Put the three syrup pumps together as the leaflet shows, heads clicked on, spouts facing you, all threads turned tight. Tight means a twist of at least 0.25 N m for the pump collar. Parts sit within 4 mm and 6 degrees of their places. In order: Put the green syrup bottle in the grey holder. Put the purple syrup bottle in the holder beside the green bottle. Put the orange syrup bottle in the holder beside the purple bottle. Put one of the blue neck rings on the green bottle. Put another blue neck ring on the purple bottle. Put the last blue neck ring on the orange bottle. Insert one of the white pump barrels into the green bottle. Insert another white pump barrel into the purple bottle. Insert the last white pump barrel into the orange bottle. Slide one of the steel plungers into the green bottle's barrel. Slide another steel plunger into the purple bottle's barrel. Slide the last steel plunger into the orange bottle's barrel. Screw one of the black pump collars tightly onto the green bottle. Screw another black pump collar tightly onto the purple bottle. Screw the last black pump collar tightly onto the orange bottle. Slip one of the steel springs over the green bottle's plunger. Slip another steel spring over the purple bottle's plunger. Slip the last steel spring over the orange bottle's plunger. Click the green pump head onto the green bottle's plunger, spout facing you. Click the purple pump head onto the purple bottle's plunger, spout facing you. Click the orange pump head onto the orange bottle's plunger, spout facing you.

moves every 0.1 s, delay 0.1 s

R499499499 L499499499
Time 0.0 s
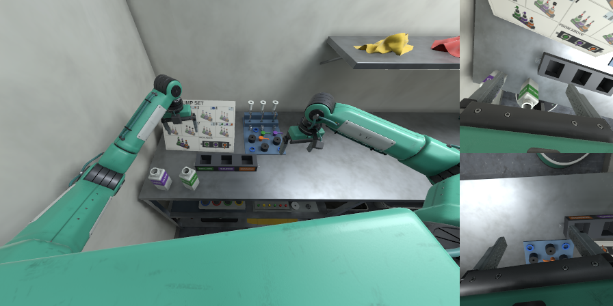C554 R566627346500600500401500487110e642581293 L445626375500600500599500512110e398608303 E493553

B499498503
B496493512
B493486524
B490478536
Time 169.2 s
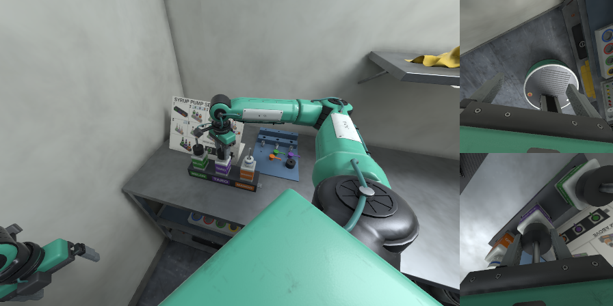C545 R491616367500600500442500582047e584566363 L393628267500600500577500564110e355593184 E460544

R501501498500555500500
R501501498500556500500
R500501498500555500500
R500501498500555500500
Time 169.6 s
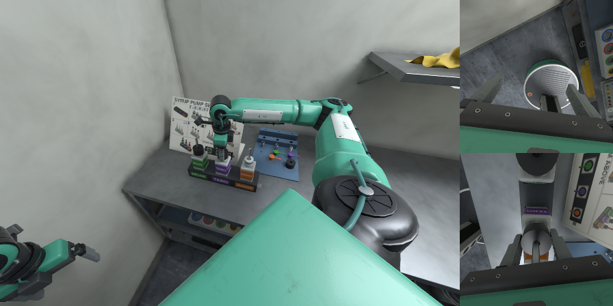C545 R491616367500600500520500598047e584566363 L393629267500600500577500563110e355593183 E460544

R501501498500556500500
R501501499500556500500e500501500
R500501499500555500500
R500501498500556500500
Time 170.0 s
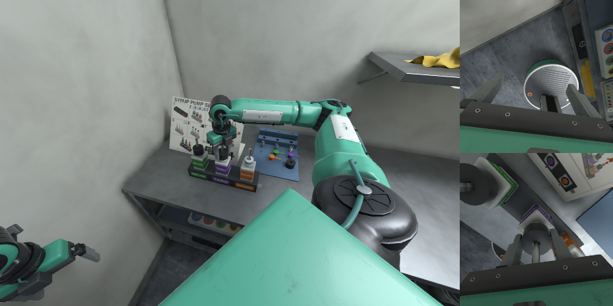C545 R491617367500600500585500553047e584568363 L393629267500600500577500563110e355593183 E460544

R500501498500556500500
R500501498500555500500e499500501
R500501499500555500500
R500501499500556500500
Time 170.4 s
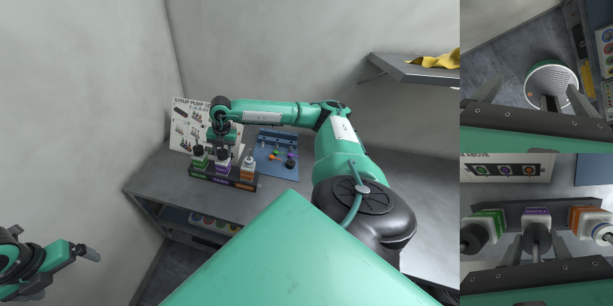C545 R490617367501600500597500475047e584568363 L393629267500600500577500564110e355593183 E460544

R500501499500553500500
R500501498500544500500
R500501498500532500510
R500501498500518500509
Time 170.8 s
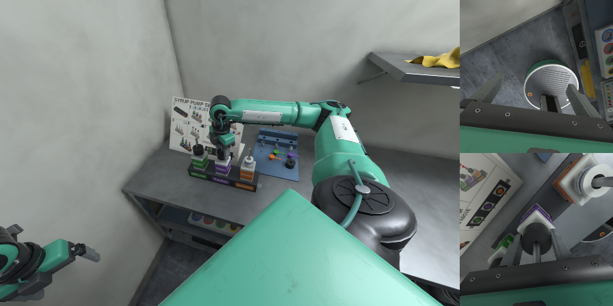C545 R490617367500600500554500416047e584569363 L393629267500600500577500564110e355593183 E460544

hold
hold
R501499499500497500500
R501499499500482500500
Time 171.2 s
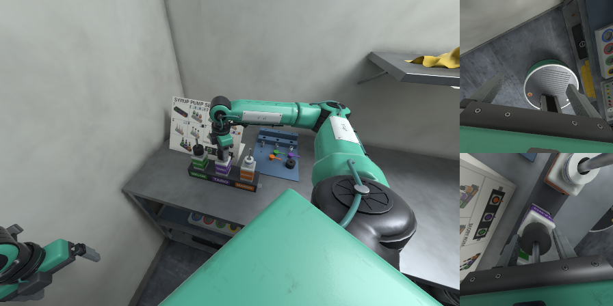C545 R491617366501600500540500408056e584569363 L393629267500600500577500563110e355593183 E460544

R500499499500466500500e499497501
R500499499500454500500
R500499500501447500500
R501499499500444500500
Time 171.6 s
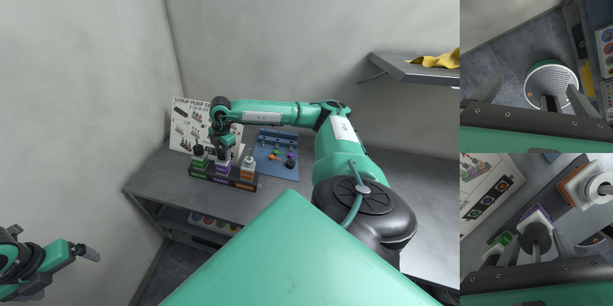C545 R490617366501600500575499434056e584568363 L393629267500600500577500564110e355593183 E460544

R501499499500443500500
R501499499500443500500e498496501
R500499499500443500500
R500499499500443500500
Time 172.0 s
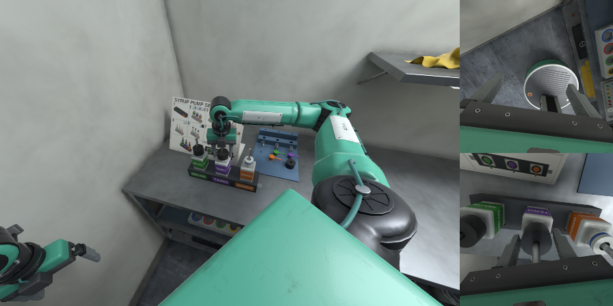C545 R491617366501600500599499511056e584568363 L393629267500600500577500564110e355593183 E460544

R500500499500443500500
R501499499500443500500
R501499499500443500500
R500499499500444500500e499497501
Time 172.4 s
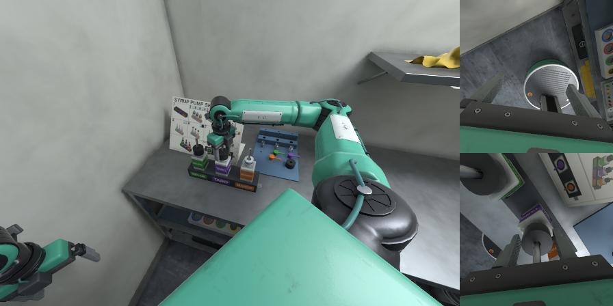C545 R491617366501600500559499581056e584567363 L393629267500600500577500564110e355593183 E460544

R500499499500443500500
R500499499500443500500
R501499499500443500500
R501499499500444500500
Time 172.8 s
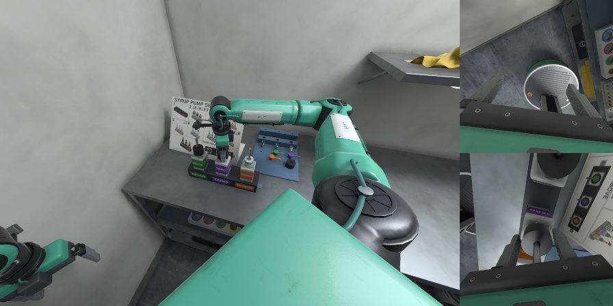C545 R490617366501600500480500598056e584567363 L393629267500600500577500564110e355593183 E460544

R501499499500443500500
R500499499500444500500e499497501
R500499499500443500500
R500499499500443500500
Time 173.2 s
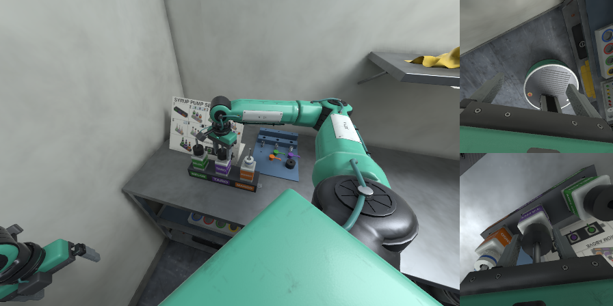C545 R491617366500600500414500551056e584566363 L393629267500600500577500564110e355593183 E460544

R501499499500444500500
R501499499500444500500
R501499499500443500500e497496501
R500500499500443499500
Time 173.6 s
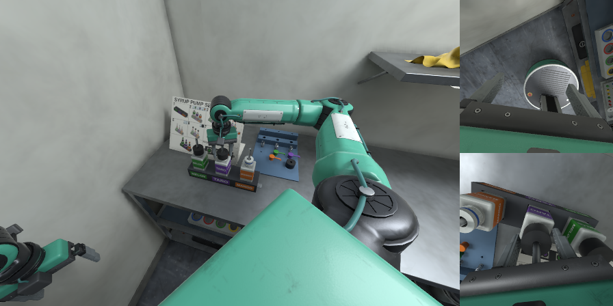C545 R491617366500600500404500471056e584566363 L393629267500600500577500564110e355593183 E460544

R500499499500445500500
R500499499500455500500
R501499499501468500500
R501499499501482500500
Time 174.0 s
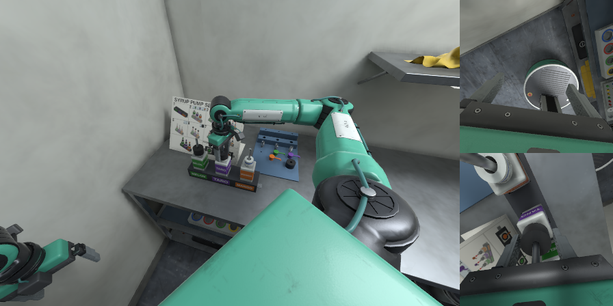C545 R491617366500600500451500413056e584565363 L393629267500600500577500563110e355593183 E460544

R500499499500494500500
hold
R500499499500500500486
hold
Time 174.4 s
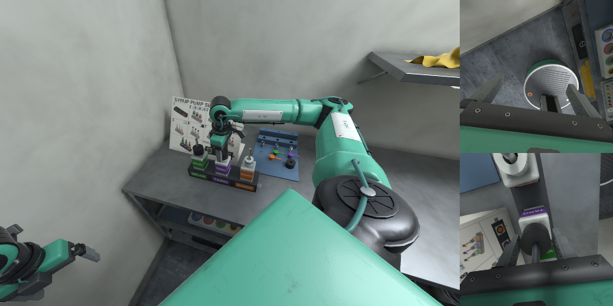C545 R490617366500600500466500406056e584565363 L393629267500600500577500564110e355593183 E460544

R501499499
hold
hold
hold
R500499499500518500500
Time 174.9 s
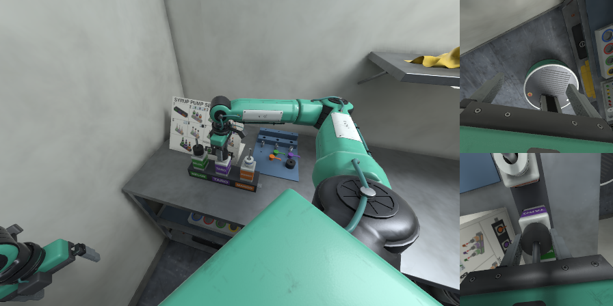C545 R491617366500600500466500406047e584565363 L393629267500600500577500564110e355593183 E460544

R500499499500536500500
R501499499500548500500
R501499499500553500500e498498501
R501499499500556500500
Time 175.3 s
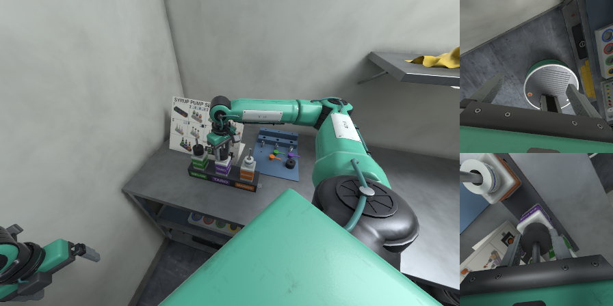C545 R491617366500600500423500437047e584566363 L393629266500600500577500564110e355593183 E460544

R500499499500557500500
R500499499500557500500
R501499499500557500500
R501499498500557500500
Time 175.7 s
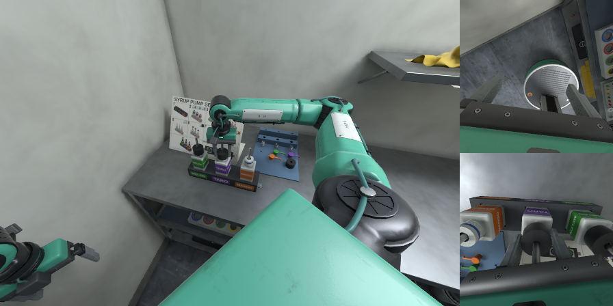C545 R490617367501600500401501515047e584565363 L393628267500600500577500564110e355592183 E460544

R501499498501557500500
R500499499500556500500e497498501
R500499499500556500500
R500499499500557500500
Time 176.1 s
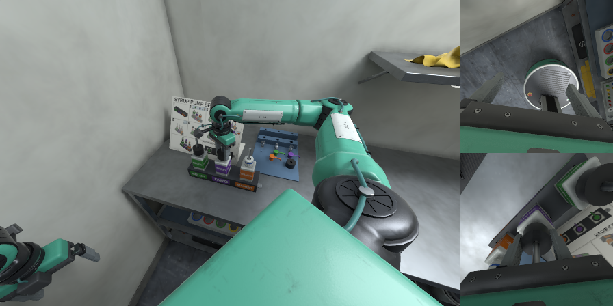C545 R490617367500600500444500583047e584566363 L393628267500600500577500563110e355593183 E460544

R501500499500557500500
R501499499500557500500
R501499498500557500500
R500499498500557500500
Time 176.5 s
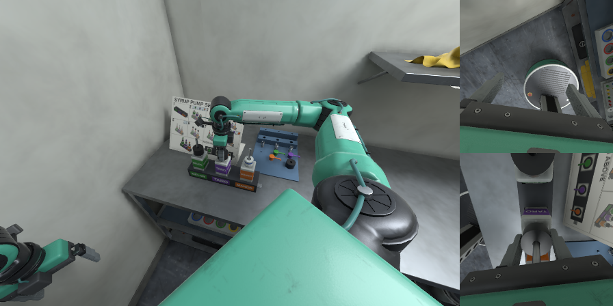C545 R491617367500600500524500597047e584567363 L393629267500600500577500564110e355593183 E460544

R500499499500557500500e498499501
R500499499500556500500
R500499499500557500500
R500500499500557500500
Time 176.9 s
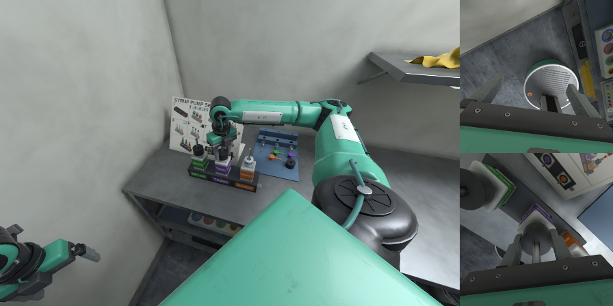C545 R491618366501600500588499548047e584567363 L393629267500600500577500564110e355593183 E460544

R500499499500557500500
R500499499501556500500
R500499499501556500500e499499501
R501499499500557501500
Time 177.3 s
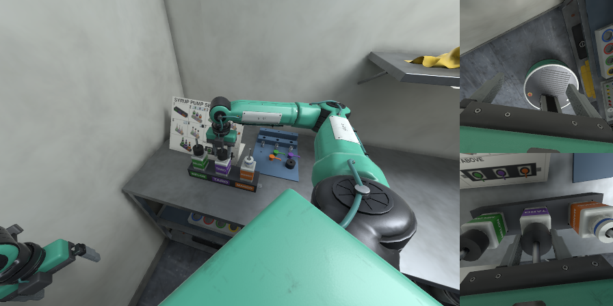C545 R490618366501600500595499467047e584569363 L393629267500600500577500564110e355593183 E460544

R501499499500555501500
R500499499500545500500
R500499499500533500510
R500499499500518500509
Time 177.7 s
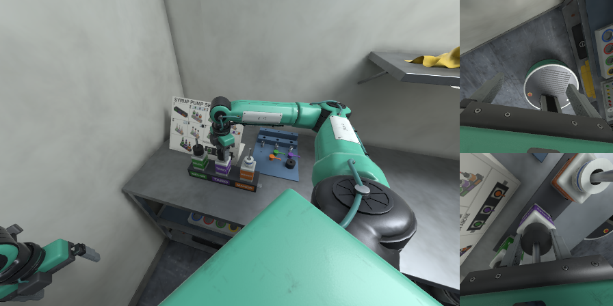C545 R490618366501600500549500413047e584569363 L393629267500600500577500564110e355593183 E460544

hold
hold
R501499499500497500500
R501499499500483500500
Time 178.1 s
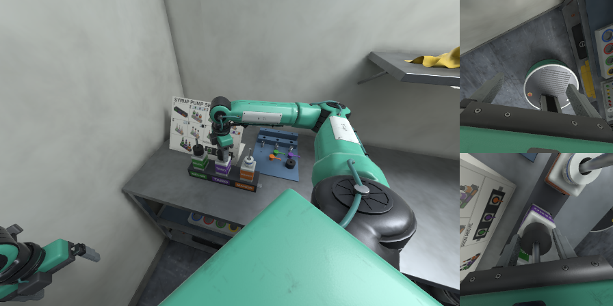C545 R491618367500600500541500409056e584569363 L393629267500600500577500564110e355593183 E460544

R500499499500466500500
R500499499500453500500e499497501
R500499499500447500500
R501499499500444500500
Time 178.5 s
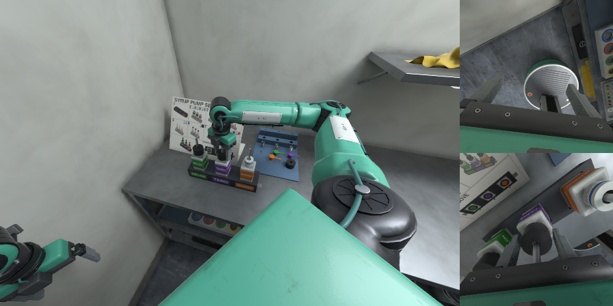C545 R491618367501600500581499442056e584569363 L393629267500600500577500564110e355593183 E460544

R501500498500443500500
R500499499500443500500
R500499499500444500500e500497501
R500499499500444500500
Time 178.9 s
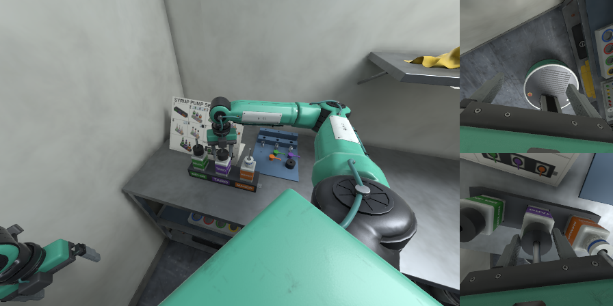C545 R490618366501600500598499521056e584569363 L393629267500600500577500564110e355593183 E460544

R501499499500444500500
R501499499500444500500
R501499499500443500500
R500499499500443500500e499497501
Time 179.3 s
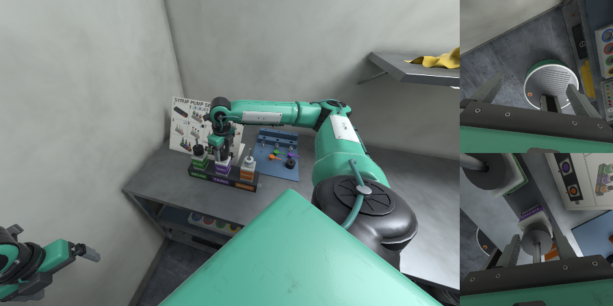C545 R491618366501600500550500586056e584568363 L393629267500600500577500564110e355593183 E460544

R500499499500443500500
R500499499500444500500
R501499499500444500500
R501499499500443500500
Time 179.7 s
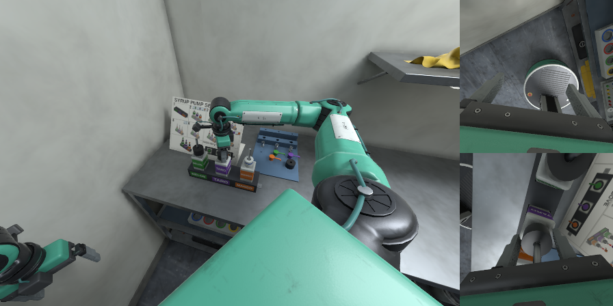C545 R490618366501600500471500596056e584567363 L393629267500600500577500564110e355593183 E460544

R501499499500443500500
R500499499500444500500e499497501
R500499499500444500500
R500499499500443500500
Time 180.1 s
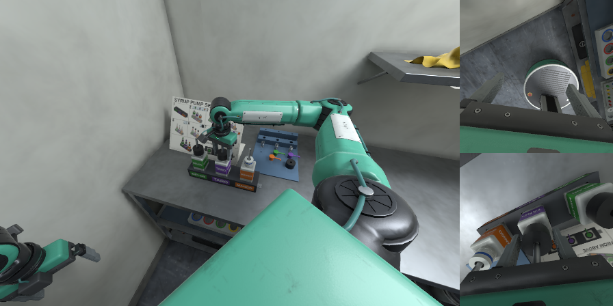C545 R490618366500600501409500542056e584566363 L393629267500600500577500564110e355593183 E460544

R501499499500443500500
R501499499500443500500
R500499499500443499500e497497502
R500499499500443499500
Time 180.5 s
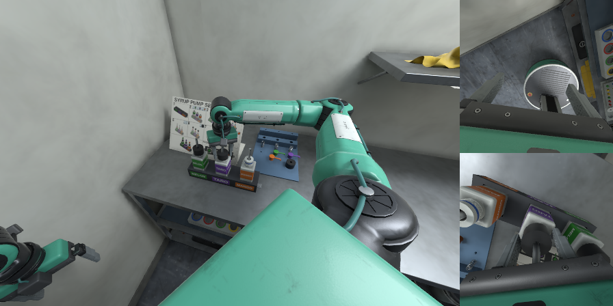C545 R491618366500600500408500461056e584566363 L393629267500600500577500564110e355593183 E460544

R500499499500446500500
R501499499500456500500
R501499499500467500500
R500499499500482500500
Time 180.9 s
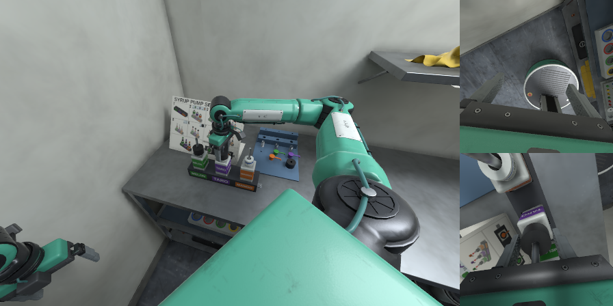C545 R491617366500600500456500410056e584565363 L393628267500600501577500563110e355593184 E460544

hold
hold
R501499499500500500486
hold
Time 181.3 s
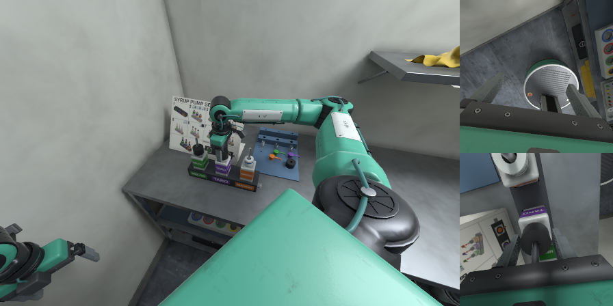C545 R490617366500600500465500406056e584565363 L393628267500600500577500563110e355593184 E460544

hold
hold
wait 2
R500499499501518500500
R500499499501536500500
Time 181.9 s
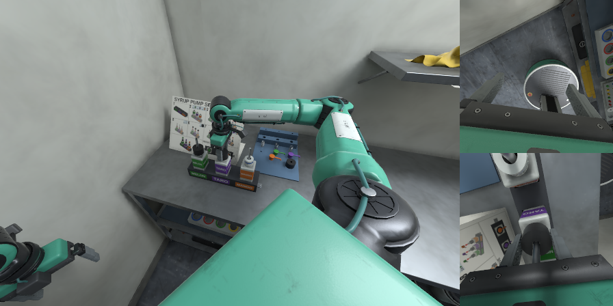C545 R491617366500600500463500407047e584565363 L393628267500600500577500564110e355593183 E460544

R501499499500547500500e500499500
R501500499500553500500
R501500499500556500500
R500499499500557500500
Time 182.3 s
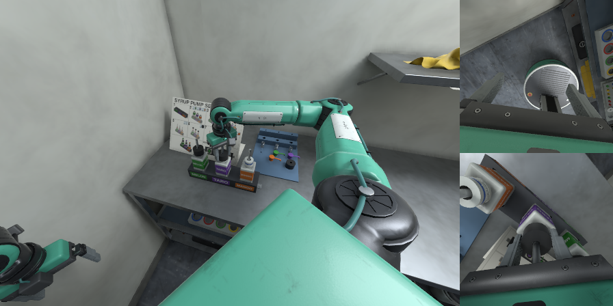C545 R491619366500600500411500454047e584566363 L393629267500600500577500564110e355593183 E460544

R500499499500557500500
R501499499500557500500e498499501
R501499499500557500500
R501499499500557500500
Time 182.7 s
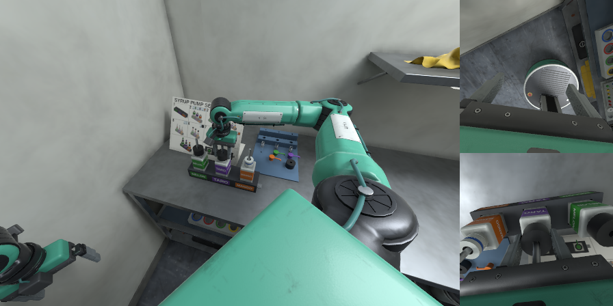C545 R491618366500600500406500535047e584566363 L393629266500600500577500564110e355593183 E460544

R500499499500556500500
R501499498500557500500
R501499498500557500500e497500501
R500499499500557500500
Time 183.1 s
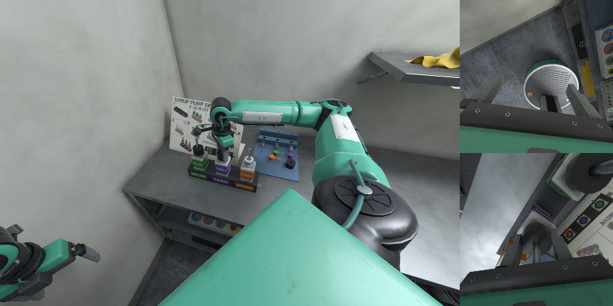C545 R491618366500600501463499593047e584567363 L393629266500600500577500564110e355593183 E460544

R500499499499557500500
R500499499499557500500
R501499498500556500500
R500499498500557500500e499498501
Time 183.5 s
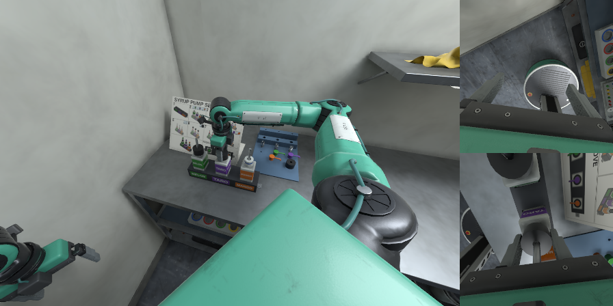C545 R491618367501600500544499590047e584568363 L393629266500600500577500564110e355593183 E460544

R500499498500557501500
R500499499500556501500
R500499499500557501500
R500499499500557500500
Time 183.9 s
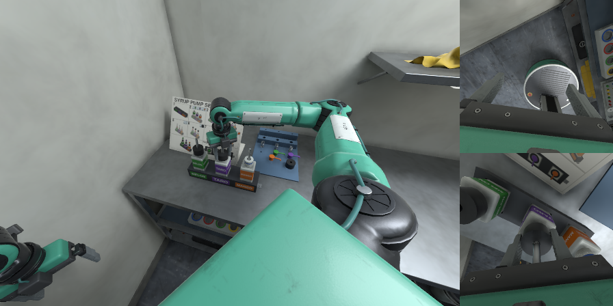C545 R491618366501600500596499529047e584568363 L393629267500600500577500563110e355593183 E460544

R500499499500557500500
R500499499500557501500
R500499499500557501500e501500500
R500499499501555501500
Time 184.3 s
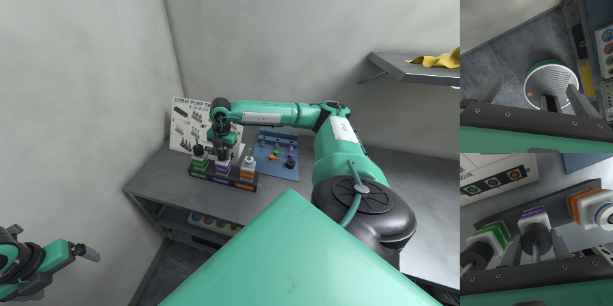C545 R491619366501600500586499448047e584569363 L393629267500600500577500564110e355593183 E460544

R500499499501546500500
R500499499500532500510
R500499499500518501509
R501499499501504500500
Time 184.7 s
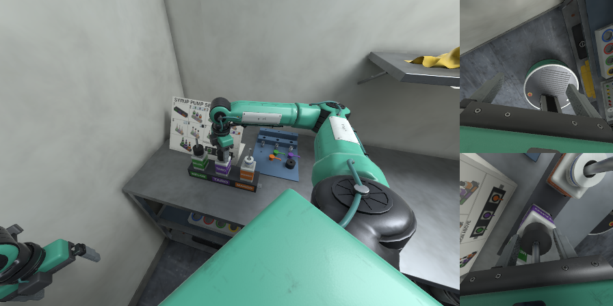C545 R491619366501600500542499409057e584569363 L393629267500600500577500564110e355593183 E460544

R501499499501484500500
R500499499500466500500
R500499499500454500500
R500499499500448500500e499497501
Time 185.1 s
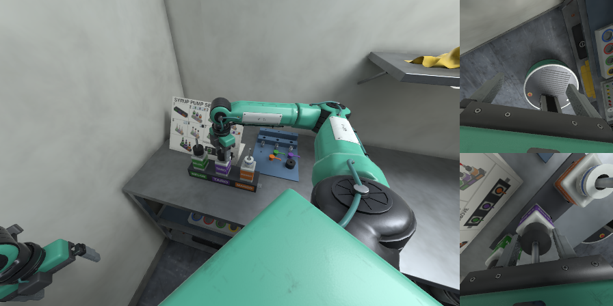C545 R491619366500600500567500426056e584569363 L393629267500600500577500564110e355593183 E460544

R501499499500445500500
R501499499500445500500
R501500499500445500500
R500500499500445500500
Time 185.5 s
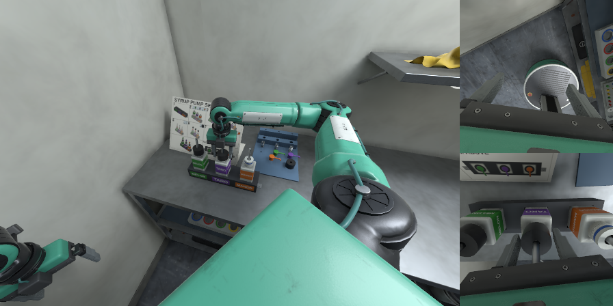C545 R491619366500600500600500497056e584568363 L393629267500600500577500564110e355593183 E460544

R500499499500445500500e499498501
R500499499500445500500
R501499499500445500500
R501499499500446500500
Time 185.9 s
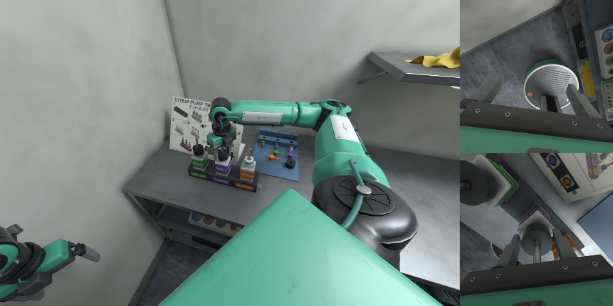C545 R490619366500600500571500570056e584568363 L393629267500600500577500564110e355593183 E460544

R501499499500445500500e499496501
R500499499501445500500
R500499499501444500500
R500499499500445500500
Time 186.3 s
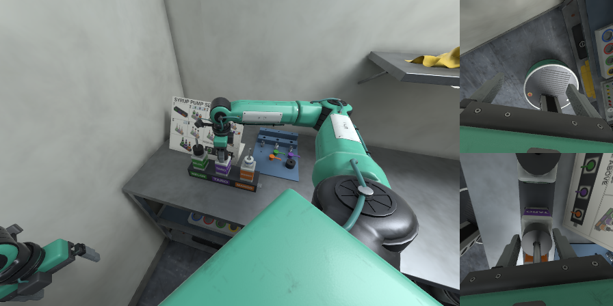C545 R491618366500600501498499600056e584567363 L393629267500600500577500564110e355593183 E460544

R501499499500445500500
R501499499500445500500
R500499499500445500500e498497501
R500499499500447499500
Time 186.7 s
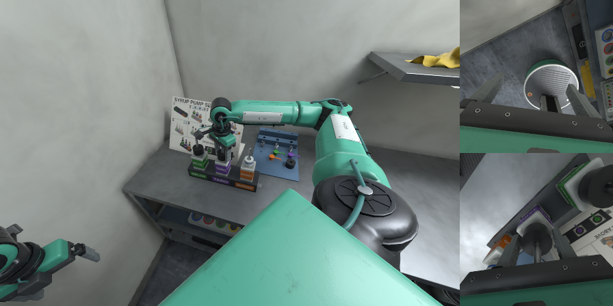C545 R491618366500600500427500568056e584567363 L393628267500600500577500564110e355593183 E460544

R500499499500456500500
R500499499500468500500
R501499499500483500500
R501499499500494500500
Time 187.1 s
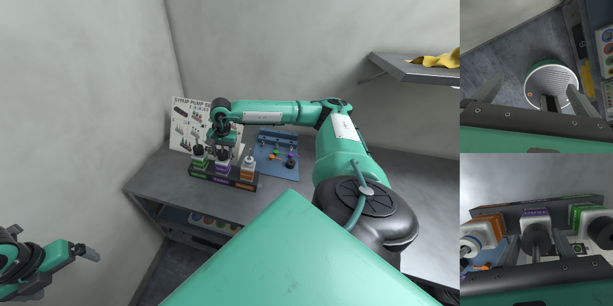C545 R490619366500600500402500517056e584566363 L393629267500600500577500564110e355593183 E460544

R501499499500499500500
R500499499500500500486
hold
hold
hold
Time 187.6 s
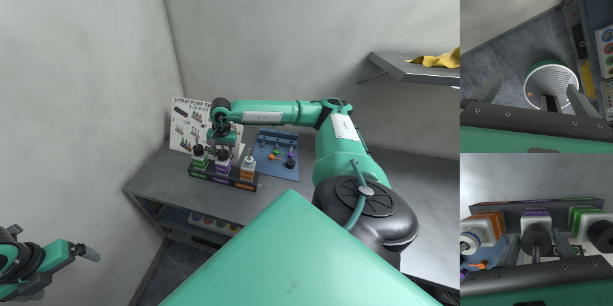C545 R490619366500600500401500515056e584566363 L393629267500600500577500564110e355593183 E460544

hold
hold
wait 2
R501499499500516500500
R501499499500534500500
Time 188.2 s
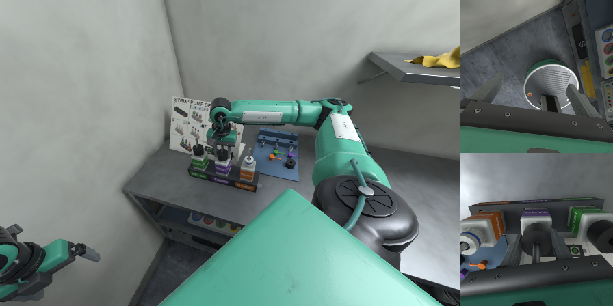C545 R490619366500600500402500517047e584566363 L393629267500600500577500564110e355593183 E460544

R501499499500545500500
R500499499500551500500e498499501
R500499499500553500500
R501499499500554500500
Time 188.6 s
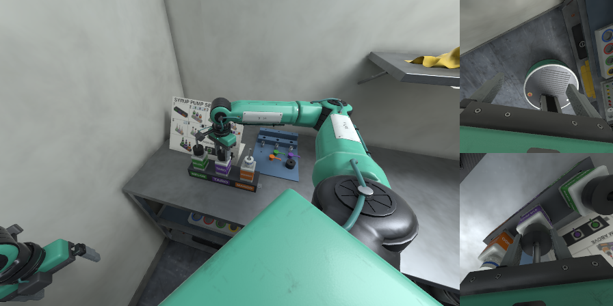C545 R490619366500600500434500575047e584567363 L393629267500600500577500563110e355593183 E460544

R501499499500554500500
R501499499500554500500
R501499498500554500500
R500499498500554500500e499500501
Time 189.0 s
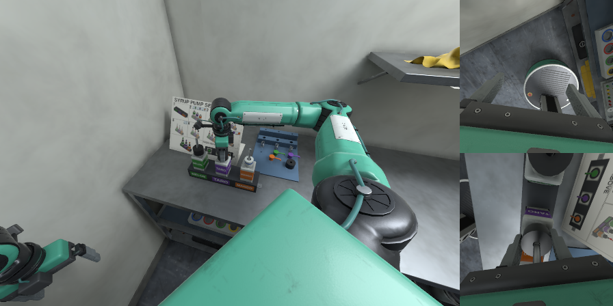C545 R491619367500600500508500600047e584568363 L393629267500600500577500564110e355593183 E460544

R500499499500554500500
R500499499500552500500
R500499499500543500500
R501499498500532500504
